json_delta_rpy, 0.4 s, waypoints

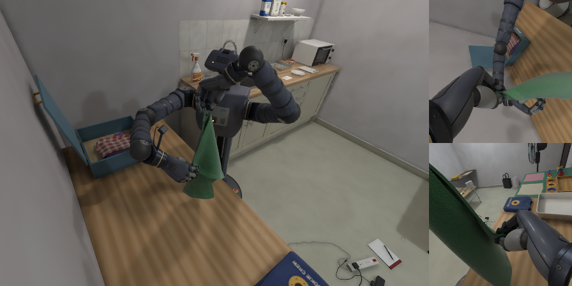R 575 32 1112, -68 40 -62, 50 86 0, 0, tips 14 42 125, 22 51 126, 4 51 125, -13 47 121, -27 49 110. L 514 41 1337, 48 -17 -86, 49 87 10, 0, tips 15 -44 123, 22 -53 126, 3 -45 125, -13 -47 122, -28 -49 109. Base. Camera 1109 212 1690, -77 -17 -62, -28 96 9

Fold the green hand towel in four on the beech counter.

{"right": {"position": {"x": 5.0, "y": -4.2, "z": -0.3}, "rotation": {"roll": -0.2, "pitch": -0.4, "yaw": -1.0}, "thumb": {"thumb_x": 7.2, "thumb_y": 43.3, "thumb_z": -26.8}, "index": {"index_x": -3.5, "index_y": -26.0, "index_z": -14.0}, "middle": {"middle_x": 1.2, "middle_y": -12.4, "middle_z": -7.3}, "ring": {"ring_x": 0.0, "ring_y": 0.8, "ring_z": 0.0}, "little": {"little_x": 0.0, "little_y": 0.7, "little_z": 0.0}}, "left": {"position": {"x": 0.9, "y": 1.0, "z": -0.1}, "rotation": {"roll": -0.7, "pitch": -0.2, "yaw": 1.5}, "thumb": {"thumb_x": 6.4, "thumb_y": -38.8, "thumb_z": -25.2}, "index": {"index_x": -4.3, "index_y": 29.3, "index_z": -15.1}, "middle": {"middle_x": 1.7, "middle_y": 10.5, "middle_z": -7.6}, "ring": {"ring_x": 0.0, "ring_y": 0.1, "ring_z": 0.0}, "little": {"little_x": 0.1, "little_y": -0.2, "little_z": 0.0}}}
